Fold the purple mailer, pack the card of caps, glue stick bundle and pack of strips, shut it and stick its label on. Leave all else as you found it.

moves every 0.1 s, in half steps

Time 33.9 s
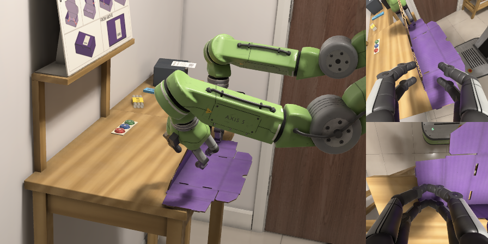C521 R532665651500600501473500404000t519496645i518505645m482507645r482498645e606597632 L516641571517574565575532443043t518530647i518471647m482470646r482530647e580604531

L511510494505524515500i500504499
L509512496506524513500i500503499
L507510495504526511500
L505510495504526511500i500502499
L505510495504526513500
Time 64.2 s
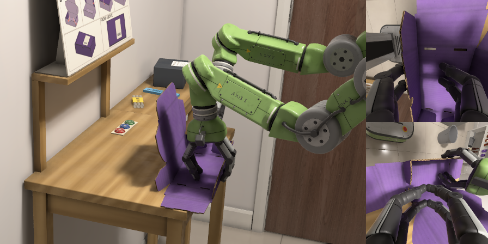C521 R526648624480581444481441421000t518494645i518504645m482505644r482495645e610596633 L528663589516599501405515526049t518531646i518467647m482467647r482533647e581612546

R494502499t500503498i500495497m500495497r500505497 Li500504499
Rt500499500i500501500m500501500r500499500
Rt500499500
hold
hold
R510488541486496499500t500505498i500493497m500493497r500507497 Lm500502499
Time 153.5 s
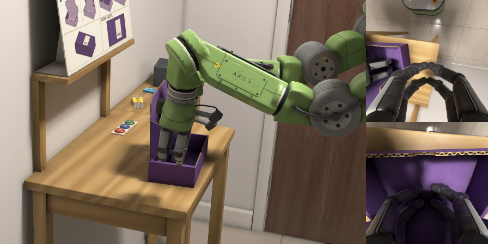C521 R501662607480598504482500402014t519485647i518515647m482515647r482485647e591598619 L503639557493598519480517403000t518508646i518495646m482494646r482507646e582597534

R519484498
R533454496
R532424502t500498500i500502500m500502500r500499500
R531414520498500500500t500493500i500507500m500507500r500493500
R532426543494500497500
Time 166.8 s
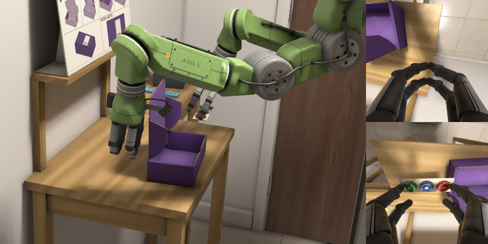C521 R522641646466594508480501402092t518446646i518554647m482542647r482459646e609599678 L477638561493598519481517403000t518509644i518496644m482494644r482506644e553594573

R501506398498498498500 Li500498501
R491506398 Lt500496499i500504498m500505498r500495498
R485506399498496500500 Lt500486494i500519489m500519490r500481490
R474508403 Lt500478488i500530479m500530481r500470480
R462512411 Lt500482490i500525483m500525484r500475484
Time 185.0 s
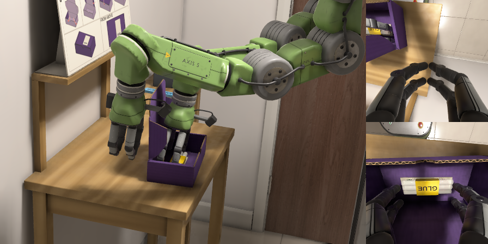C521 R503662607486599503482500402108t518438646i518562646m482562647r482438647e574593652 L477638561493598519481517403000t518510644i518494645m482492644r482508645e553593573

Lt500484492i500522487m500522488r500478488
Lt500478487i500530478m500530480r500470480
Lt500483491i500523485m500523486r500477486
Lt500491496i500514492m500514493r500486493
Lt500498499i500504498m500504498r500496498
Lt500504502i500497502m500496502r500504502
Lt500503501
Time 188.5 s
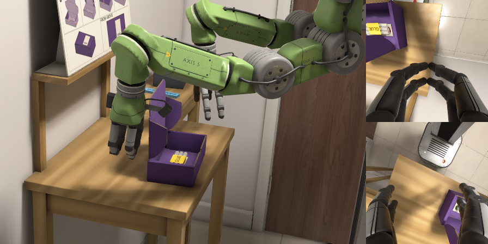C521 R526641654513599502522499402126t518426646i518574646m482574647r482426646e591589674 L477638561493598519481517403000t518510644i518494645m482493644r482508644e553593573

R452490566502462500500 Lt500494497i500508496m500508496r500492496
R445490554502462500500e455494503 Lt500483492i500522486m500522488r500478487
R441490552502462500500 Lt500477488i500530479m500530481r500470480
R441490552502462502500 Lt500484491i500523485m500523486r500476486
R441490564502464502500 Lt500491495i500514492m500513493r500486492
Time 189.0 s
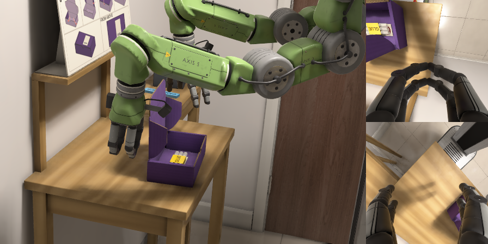C521 R511639669512599507554499416126t518426646i518574646m482574647r482426646e579588675 L477639561493598519481517403000t518506643i518497644m482496642r482506643e553593573

R442490576502464502500 Lt500499499i500505498m500503499r500495498
R452490590500468502500 Lt500504502i500497502m500496502r500503502
R462492599500472502500 Lt500504501
R475494605502476502500 Lm500497501
R483494607502482502500 Lt500494497i500508496m500508496r500492496
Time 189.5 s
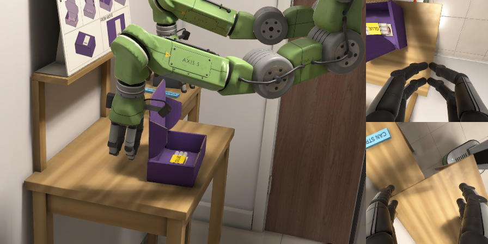C521 R498637692510599510575499434126t518426646i518574646m482574647r482426646e568589682 L477639561493598519481517403001t518511644i518494645m482492644r482508645e553593573

R487494608502484502500 Lt500483492i500522486m500522487r500478487
R489494608502484502500 Lt500477487i500531478m500530480r500470479
R491492608502484502500 Lt500483491i500524484m500523486r500477485
R491490608502482500500 Lt500491496i500515492m500513493r500486493
R491488608502482500500 Lt500498500i500505498m500503499r500496499
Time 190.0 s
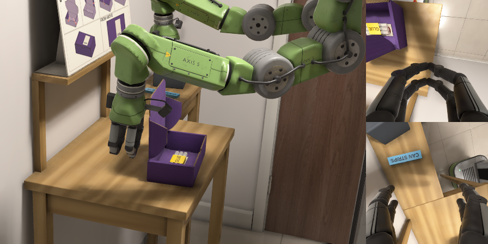C521 R495635720508599511584499446126t518426646i518574646m482574647r482426646e563589694 L477638561493598519481517403000t518507643i518497644m482495642r482505643e553593573

R492488606502482502500 Lt500503501i500497502m500496502r500503502
R494498605502482502500 Lt500503501m500496502r500503501
R496512603502482502500
R498542581502488502500e490498529 Lt500494497i500509495m500508496r500492496e496508499
R502574551502494502500 Lt500484492i500522487m500522488r500478488
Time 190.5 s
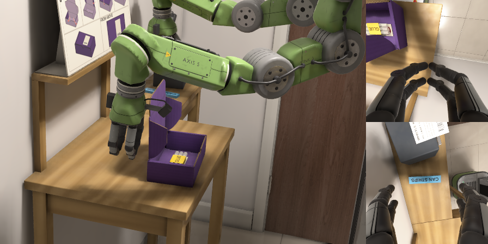C521 R492638746506599512591499460126t518426646i518574646m482574647r482426646e558587706 L477638561493598518481517403000t518509644i518495645m482492644r482507644e553593573

R505566525 Lt500478487i500530478m500530480r500470480
R504528509 Lt500483491i500524485m500523486r500477486
R504504501 Lt500491496i500514492m500514493r500487493
Lt500498499i500505498m500504498r500497498
Lt500503501i500497502m500497502r500504502
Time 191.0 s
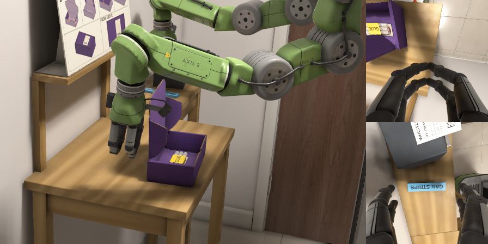C521 R493647750505599512592500461126t518426647i518574646m482574647r482426646e558589707 L477638561493598519481517403000t518508644i518496644m482494643r482506643e553594573

Lt500503501m500496502
Lm500497501
Lt500493497i500510495m500509496r500491496
Lt500483491i500523485m500523486r500477486
Lt500478487i500530478m500530480r500470480
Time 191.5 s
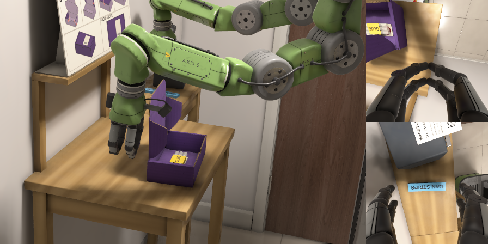C521 R492647750505599513592500461126t518426647i518574646m482574647r482426646e558589707 L477638561493598519481517403000t518508643i518497644m482494643r482506643e553594573

Lt500484491i500522485m500522486r500478486
Lt500491496i500513493m500513494r500488494
Lt500499499i500503498m500503499r500497499
Lt500503501i500497502m500496502r500504502
Lt500503501
Li500498501
Lt500493497i500510495m500510495r500491495
Lt500483492i500523486m500523487r500477487
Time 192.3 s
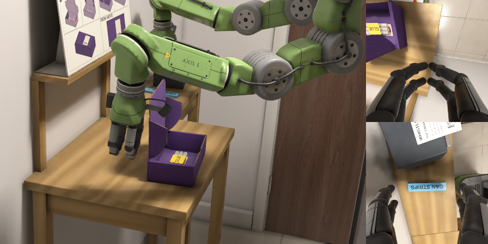C521 R492647750505599513592500461126t518426647i518574646m482574647r482426646e558589707 L477638561493598519481517403000t518509644i518495645m482493644r482507644e553594573

Lt500478488i500530479m500530480r500470480
Lt500484492i500522486m500522487r500478487
Lt500492496i500514493m500513494r500488494
Lt500499499i500504498m500503499r500497499
Lt500504501i500497501m500496502r500504502
Li500497501
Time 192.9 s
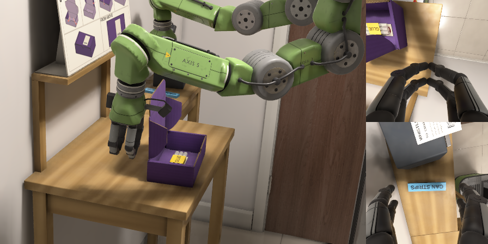C521 R492647750505599513592500461126t518426647i518574646m482574647r482426646e558589707 L477638561493598519481517403000t518509644i518495645m482493644r482507644e553594573

hold
Lt500493497i500510495m500509495r500491495
R502500500 Lt500483492i500523486m500523487r500477487
R505518505 Lt500478487i500530479m500530480r500470480
R506540511 Lt500485492i500522487m500521488r500479488
R508554512 Lt500492496i500512493m500512494r500488494
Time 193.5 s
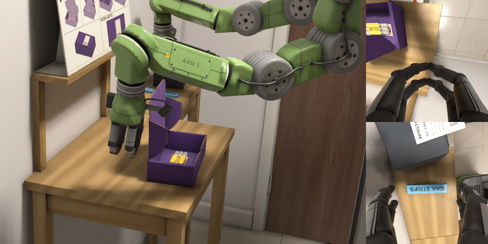C521 R493651751505599512592500461126t518426647i518574646m482574647r482426646e558590708 L477638561493598519481517403000t518507643i518497643m482495643r482505642e553594573

R508554512 Lt500499500i500502500m500502500r500498500
R506554511 Lt500504501i500497502m500496502r500504502
R507552507
R506534503
Lt500492497i500511494m500511495r500489495
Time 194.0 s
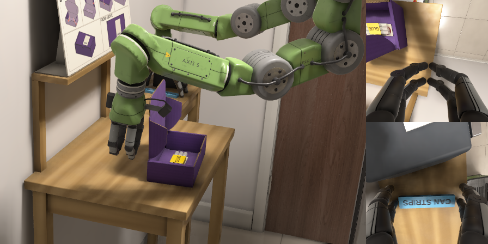C521 R494665753506599512592500461126t518426647i518574646m482574647r482426646e558592709 L477638561493598519481517403001t518511644i518494645m482491644r482508644e553594573

Lt500482491i500524485m500525486r500476486
Rt500503500i500497500m500497500r500503500 Lt500478487i500529479m500530480r500470480
Rt500508500i500492500m500492500r500508500 Lt500485492i500521487m500521487r500479488
Rt500512500i500488500m500488500r500512500 Lt500492496i500512494m500512494r500488494
Rt500511500i500488500m500489500r500512500 Lt500499500i500502499m500502499r500498499
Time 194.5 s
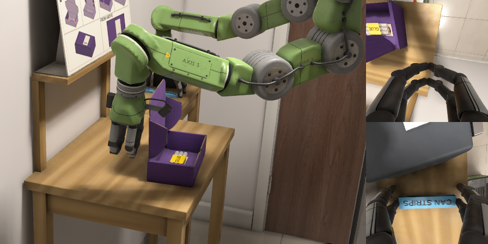C521 R494665753505599513592500461117t518434647i518566647m482569646r482431646e558592709 L477638561493598519481517403000t518507643i518497643m482495643r482505643e553594573

Rt500508500i500496500m500502501r500499501 Lt500503502i500497502m500496502r500504502
Rt500503500i500499500m500499502r500501502 Lt500503501
Rt500496501i500496501m500489503r500510503 Li500498501
Rt500499502i500488502m500481503r500518503 Lt500492496i500511494m500511494r500489494
Rt500506502i500481502m500475503r500525503 Lt500482491i500524485m500525486r500475486
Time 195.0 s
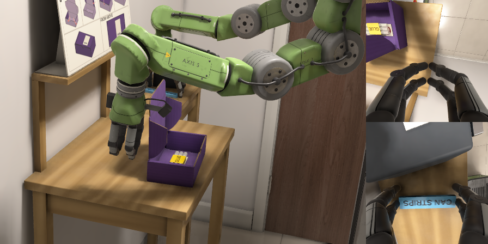C521 R494665753505599513592500461104t518438648i518557648m482569646r482432646e558592709 L477638561493598519481517403000t518509644i518495644m482493644r482507644e553594573

Lt500478487i500530479m500530480r500470480
Lt500485492i500522486m500521487r500479487
Lt500492496i500512493m500512494r500488494
Lt500500499i500503499m500502499r500498499
Lt500504501i500497502m500496502r500504502
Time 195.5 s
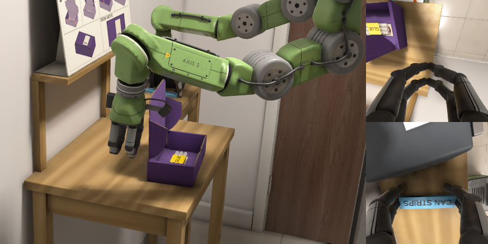C521 R494665753505599513592500461080t518446649i518542649m482568646r482433646e558592709 L477638561493598519481517403000t518508643i518496644m482494643r482506643e553594573

hold
hold
Rr500523503 Lt500492497i500511495m500511495r500489495
Lt500482491i500524485m500525485r500476486
R502496500t500499500i500501500m500478503r500522503 Lt500478488i500530479m500530480r500470480
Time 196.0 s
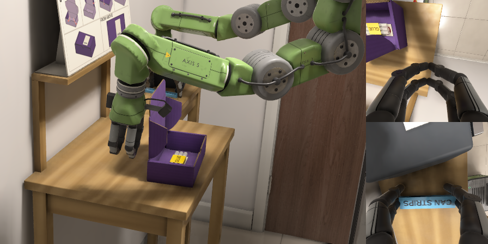C521 R494665753505599513592500461080t518446649i518542649m482568646r482433646e558592709 L477638561493598519481517403000t518507643i518497644m482495643r482505643e553594573

R500472498 Lt500485492i500521486m500521487r500479487
R499442494i500502500m500479503r500521503 Lt500492496i500512493m500512494r500488494
R500428492i500499500m500477503r500523503 Lt500499500i500502499m500502500r500498500
R500428492t500501500i500499500 Lt500503501i500497501m500496502r500504502
R499452494 Lt500503501
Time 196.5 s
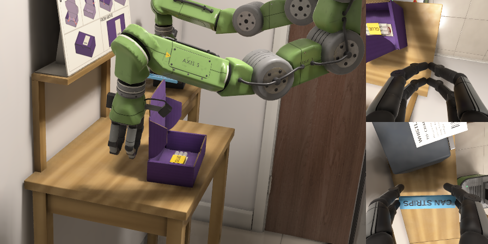C521 R493650752504599513592501461081t518445649i518542649m482568646r482433646e559590708 L477638561493598519481517403000t518509644i518495645m482492645r482507644e553594573

R501482496
Lt500492496i500511494m500511494r500489494
Lt500482491i500524485m500525485r500476486
Rt500499500i500501500m500478504r500522503 Lt500478488i500530480m500530480r500470481
R503478494 Lt500485492i500522487m500521487r500479488
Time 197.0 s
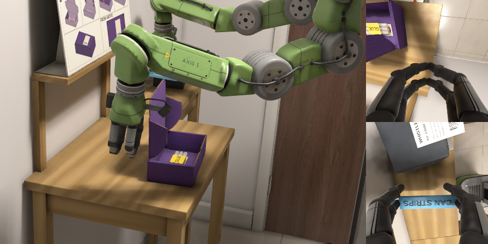C521 R493649752505599513592500461081t518446649i518542649m482568646r482433646e559590708 L477638561493598519481517403000t518506643i518497643m482495643r482505642e553594573

R501440484m500479504 Lt500493496i500512494m500512494r500489494
R499424461500504500500 Lt500500499i500503499m500502499r500499499
R503442431500510498500m500477504r500522503 Lt500504501i500497502m500496502r500504502
R508470408500516498500t500501500i500499500r500522503
R510490396500518500500r500523503
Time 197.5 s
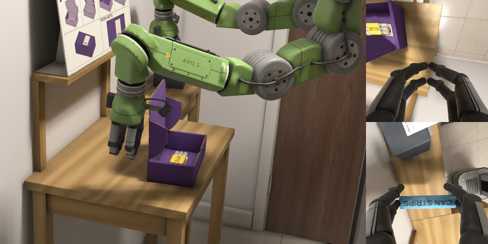C521 R494636736506599513588501453081t518445649i518543649m482568646r482433646e561587701 L477638561493598519481517403000t518510644i518494645m482492645r482508644e553594573

R510500394498518500500 Lt500492497i500511494m500511495r500489495
R512504394498518498500 Lt500482491i500524485m500525486r500476486
R512504394498516498500 Lt500478488i500530479m500530480r500470480
R512504394498516498500r500522503 Lt500485492i500521486m500521487r500479487
R514504395498516500500 Lt500492496i500512493m500512493r500488494
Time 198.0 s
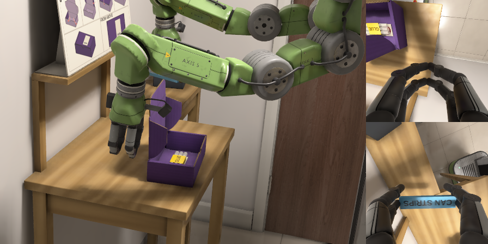C521 R497637707508599512580501440080t518446649i518542649m482568646r482433646e566588689 L477638561493598519481517403000t518507643i518497643m482495643r482505643e553594573

R514504395498516500500t500499500i500501500m500477504 Lt500500499i500503499m500502499r500498499
R518504396498516498500m500478504r500521503 Lt500504501i500497502m500496502r500504502
R522504396498518498500 Lm500497501
R532506400498522500500e521500467
R543506406498528500500m500477504r500522503 Lt500492497i500511495m500511495r500489495
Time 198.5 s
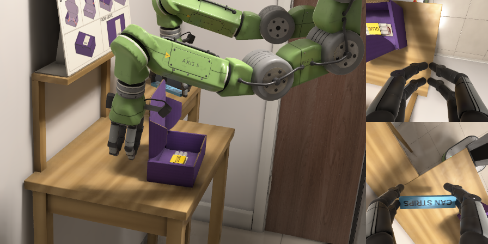C521 R503638680510599511568501427082t518445649i518543649m482568646r482433646e572587679 L477639561493598519481517403000t518511644i518494645m482492644r482508645e553594573

R553508417498534500500t500501500i500499500 Lt500482491i500524485m500525486r500476486
R561508428498536500500 Lt500478488i500530479m500530481r500470480
R564508441496536499500m500476504r500523503 Lt500485492i500522486m500521487r500479487
R566510452496538497500 Lt500492496i500512493m500511494r500488494
R564510453498538498500m500477504r500522503 Lt500500499i500502498m500501499r500498499
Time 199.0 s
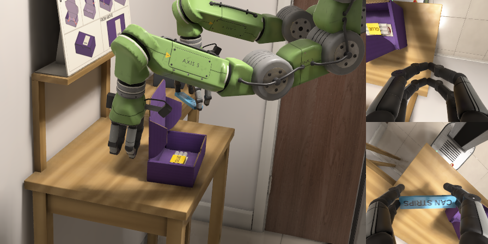C521 R519640663512599506540501409080t518446649i518542649m482568646r482433646e585586675 L477638561493598519481517403000t518507643i518496644m482495643r482506643e553594573

R559510448498538498500e538510495 Lt500503501i500497501m500496501r500503501e498498500
R551510437498538498500t500499500i500501500e528518493 Lt500503501i500497501m500497501r500503501
R542510423498538498500m500478504r500521503e517510487
R530508410498536500500e501502482 Lt500492497i500511495m500511495r500489495e498498500
R517508403498532500500e487496473 Lt500482491i500525485m500524486r500476486
